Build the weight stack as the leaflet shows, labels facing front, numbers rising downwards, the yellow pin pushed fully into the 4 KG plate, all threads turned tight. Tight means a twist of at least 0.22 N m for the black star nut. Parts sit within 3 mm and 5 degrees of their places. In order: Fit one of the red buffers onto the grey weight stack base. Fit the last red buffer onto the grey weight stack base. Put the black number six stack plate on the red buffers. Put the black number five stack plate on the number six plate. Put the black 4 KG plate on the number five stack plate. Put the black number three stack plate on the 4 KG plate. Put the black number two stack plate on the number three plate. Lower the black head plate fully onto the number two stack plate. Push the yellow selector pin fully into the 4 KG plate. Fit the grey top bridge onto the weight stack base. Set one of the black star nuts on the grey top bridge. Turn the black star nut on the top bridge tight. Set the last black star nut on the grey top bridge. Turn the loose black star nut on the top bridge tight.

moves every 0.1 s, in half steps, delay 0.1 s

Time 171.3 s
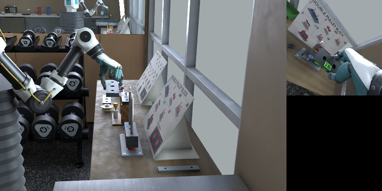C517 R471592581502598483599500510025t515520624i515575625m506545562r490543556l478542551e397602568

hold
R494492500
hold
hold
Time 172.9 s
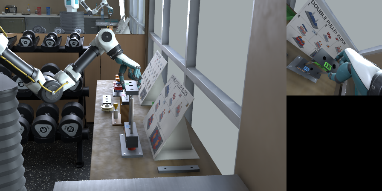C517 R490595592502597478599500511025t515519624i515575625m506545562r490543556l478542551e407594573

R496516500
R496506502
hold
hold
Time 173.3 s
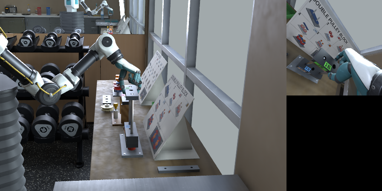C517 R490600592503597478599500511025t515519624i515575625m506545562r490543556l478542551e405596571

hold
hold
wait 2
R496488500
hold
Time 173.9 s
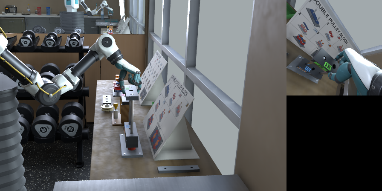C517 R490600592503597478599500511025t515519624i515575625m506545562r490543556l478542551e405596571

hold
R498494500498500498500
R498500500
R498504502
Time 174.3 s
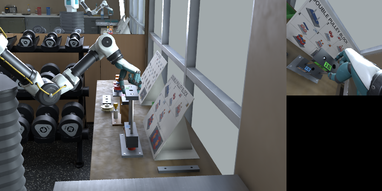C517 R490599592503597477599500511025t515519624i515575625m506545562r490543556l478542551e405596571

R496504502
hold
R496494500
hold
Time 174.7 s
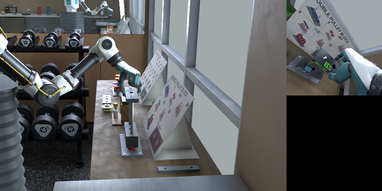C517 R490602592503597477599499511025t516519624i515575625m506545562r490543556l478542551e404597571

hold
R498514500504500500500
R498538498508500502500
R496566498510500502500
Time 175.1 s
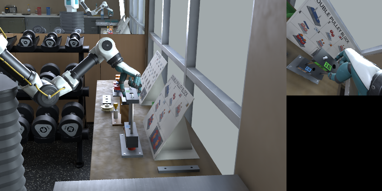C517 R490604592503598478599499511025t515519624i515575625m506545562r490543556l478542551e404597570

R496574498508500500500
R496584498
R498578500
R496574500
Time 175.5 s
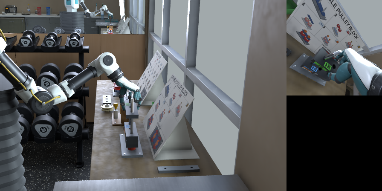C517 R490620592502598483599500512025t516519624i515574625m506545562r490543556l478542551e400602565

R496570500
R496556500
R496542498
R498528500
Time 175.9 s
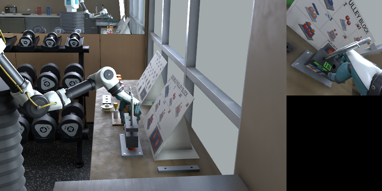C517 R490634592502598483599500511025t516519624i515574625m506545562r490543556l478542551e396605562

R496526498t500524494i503477494
R496516498t500508499i501492499
Rt500499500i500501500
Rt500497500i500503500
